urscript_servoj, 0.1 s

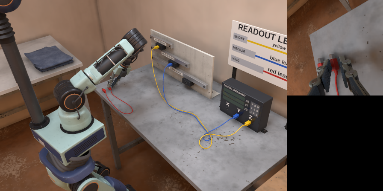R joints 16 65 52 93 -17 45 -42, 466 307 34, -26 50 -83, 89 -21 -41, 20. Torso joints 344. Base. Camera -382 -889 919, 56 60 -56, 69 -72 -8
servoj([0.2858, 1.1326, 0.9100, 1.6190, -0.3037, 0.7843, -0.7318])
rq_move(217)
set_torso([0.344])
set_base([0.000, 0.000, 0.0000])

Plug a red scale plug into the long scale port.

servoj([0.2828, 1.1213, 0.9050, 1.6485, -0.3085, 0.7558, -0.7217])
rq_move(218)
set_base([0.000, 0.000, 0.0001])
